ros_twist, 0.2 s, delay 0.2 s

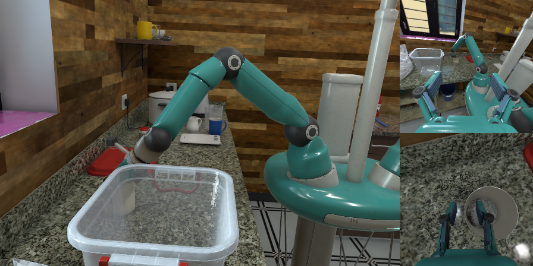R 204 -782 906, -16 -64 -75, -97 24 0, 42. L 346 116 1313, -33 -94 -10, -94 31 12, 96. Camera 1020 -512 1324, -96 -1 -27, -3 100 5

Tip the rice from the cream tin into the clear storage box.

right_twist: {linear: {x: -0.002, y: -0.003, z: -0.003}, angular: {x: 0.02, y: -0.04, z: 0.00}}
right_gripper: {position: 0.002}
left_twist: {linear: {x: 0.000, y: 0.000, z: 0.000}, angular: {x: 0.00, y: 0.00, z: 0.00}}
left_gripper: {position: 0.096}
